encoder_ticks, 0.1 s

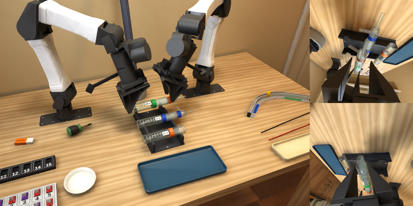R joints 62 -9 117 53 95 -34, 227 -76 106, 23 24 -94, -97 -6 -26, 30. L joints 47 -16 119 52 71 -36, 219 83 124, 3 -51 -86, 100 6 0, 50. Camera 895 -179 617, -77 23 -59, 29 96 -1
2750,1951,3376,2649,3133,1658,30,2584,1865,3406,2642,2857,1644,50

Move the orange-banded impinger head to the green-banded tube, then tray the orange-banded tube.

2783,1949,3378,2653,3145,1690,20,2542,1842,3371,2721,2846,1602,50
